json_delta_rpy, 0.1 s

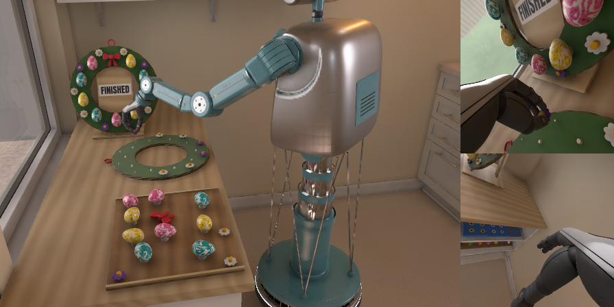R 442 -203 202, 0 0 -100, 100 0 0, 96, tips 15 -12 123, 21 106 124, 4 106 125. L 674 341 75, 0 1 -100, -91 -42 0, 9, tips 14 -35 124, 24 -60 126, 6 -59 124. Base. Camera -621 1267 719, 58 -69 -44, -77 -64 -1

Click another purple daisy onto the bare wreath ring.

{"left": {"position": {"x": 0.4, "y": -0.5, "z": -1.6}, "grip": 0.00}}
